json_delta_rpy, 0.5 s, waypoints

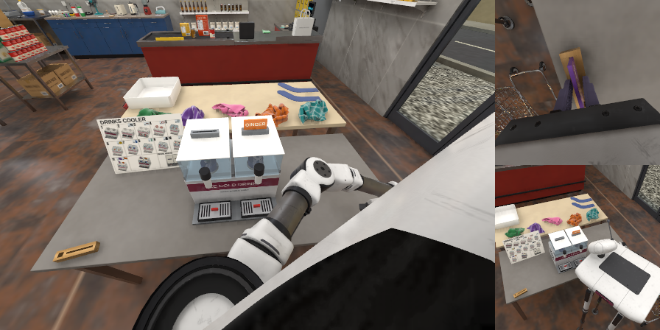R 222 -632 44, 0 -2 -100, 92 -39 1, 20. Base. Camera 238 -40 742, 58 -34 -74, -51 -86 0

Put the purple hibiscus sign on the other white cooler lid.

{"arm": {"position": {"x": 0.0, "y": 0.0, "z": 11.1}, "grip": 0.00}}
